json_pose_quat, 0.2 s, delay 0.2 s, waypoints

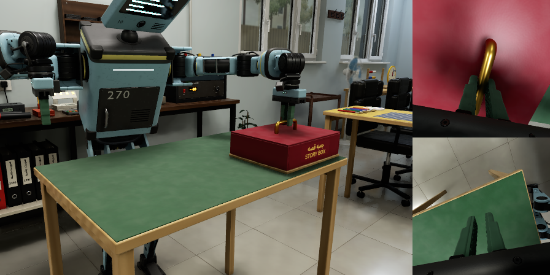R 470 -364 172, 0 1 -100, -100 -1 0, 15. L 645 405 130, 0 -1 -100, -98 -18 1, 14. Base. Camera 1509 -438 343, -84 49 -23, 50 86 1
{"right": {"position": [0.470, -0.364, 0.172], "rotation": [0.002, -0.710, 0.704, 0.004], "gripper": 0.015}, "left": {"position": [0.645, 0.405, 0.130], "rotation": [0.004, 0.767, -0.641, 0.000], "gripper": 0.014}, "base": [0.000, 0.000, 0.000]}

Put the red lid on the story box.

{"right": {"position": [0.470, -0.363, 0.172], "rotation": [0.005, -0.711, 0.703, 0.001]}, "left": {"rotation": [-0.002, 0.770, -0.638, 0.001], "gripper": 0.044}, "base": [0.000, -0.001, -0.001]}
